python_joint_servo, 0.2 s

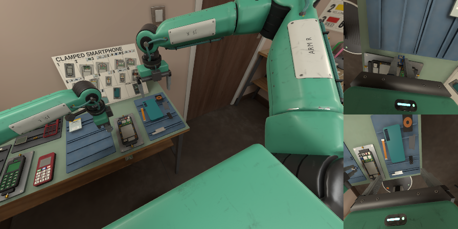R joints 121 36 -117 104 -69 77 -119, 565 -172 198, 0 -1 -100, -1 -100 1, 110. L joints 83 28 -90 99 -97 88 -17, 575 77 57, 1 0 -100, 100 3 1, 17. Torso joints 583. Base. Camera 126 -35 552, 60 -29 -75, -44 -90 0
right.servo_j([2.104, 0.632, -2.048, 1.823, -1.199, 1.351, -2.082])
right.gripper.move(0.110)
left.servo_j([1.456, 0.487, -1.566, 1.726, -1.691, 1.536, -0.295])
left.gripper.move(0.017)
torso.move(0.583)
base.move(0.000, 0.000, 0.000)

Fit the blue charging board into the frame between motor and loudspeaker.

left.servo_j([1.449, 0.418, -1.569, 1.804, -1.697, 1.552, -0.165])
left.gripper.move(0.012)
